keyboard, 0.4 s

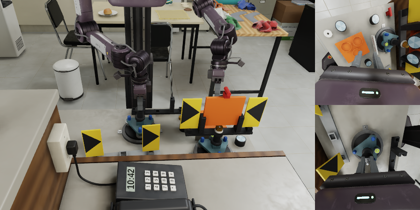R -56 621 857, 0 100 0, -7 0 100, 13. L 276 595 907, 3 94 -34, -29 -32 -90, 32. Base. Camera 764, 2 58 81, 100 -3 0

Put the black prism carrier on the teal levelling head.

R> d1 f8 x13
